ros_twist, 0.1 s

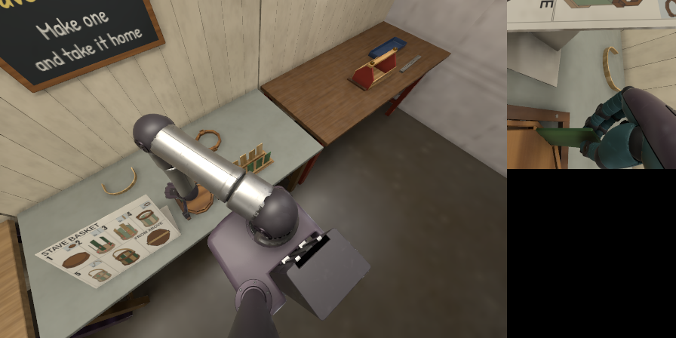R 505 203 109, 36 -24 -90, 55 83 0, 2, tips 13 38 125, 21 56 125, 4 55 125, -10 40 66, -21 39 59. Base. Camera -6 116 1033, 37 -29 -88, -61 -79 0

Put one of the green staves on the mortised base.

twist: {linear: {x: -0.008, y: -0.008, z: 0.119}, angular: {x: -0.01, y: 0.02, z: -0.09}}
gripper: {position: 0.005}
thumb: {thumb_x: 0.007, thumb_y: -0.018, thumb_z: 0.002}
index: {index_x: -0.004, index_y: 0.024, index_z: 0.002}
middle: {middle_x: -0.005, middle_y: 0.023, middle_z: 0.001}
ring: {ring_x: 0.000, ring_y: 0.000, ring_z: 0.000}
little: {little_x: 0.000, little_y: 0.000, little_z: 0.000}
cmd_vel: {linear: {x: 0.000, y: 0.000}, angular: {z: 0.00}}
